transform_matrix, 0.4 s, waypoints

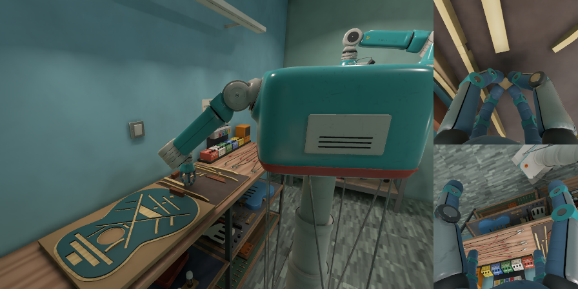R 372 -196 534, 0 0 -100, 0 100 0, 126, tips 0 -73 123, 72 0 123, 0 72 123, -72 0 123. L 302 559 46, 0 1 -100, 100 9 0, 12, tips 0 13 123, 13 0 123, 0 -13 123, -13 0 123. Base. Camera -662 253 556, 95 14 -28, 14 -99 -2
right matrix: -1.000 0.001 -0.004 0.372 0.001 1.000 0.001 -0.196 0.004 0.001 -1.000 0.534; gripper: 0.126; thumb: 0.000 -0.073 0.123; index: 0.072 0.000 0.123; middle: 0.000 0.072 0.123; ring: -0.072 0.000 0.123
left matrix: -0.086 0.996 0.002 0.302 0.996 0.086 0.006 0.559 0.005 0.002 -1.000 0.046; gripper: 0.012; thumb: 0.000 0.013 0.123; index: 0.013 0.000 0.123; middle: 0.000 -0.013 0.123; ring: -0.013 0.000 0.123
base: 0.000 0.000 0.000

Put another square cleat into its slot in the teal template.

right matrix: -1.000 0.001 -0.003 0.371 0.001 1.000 0.001 -0.196 0.003 0.001 -1.000 0.535
left matrix: -0.179 0.984 0.000 0.233 0.984 0.179 0.005 0.583 0.005 0.001 -1.000 0.083; gripper: 0.000; thumb: 0.000 0.010 0.122; index: 0.009 0.000 0.122; middle: 0.000 -0.009 0.122; ring: -0.009 0.000 0.122
base: 0.000 0.000 -0.001
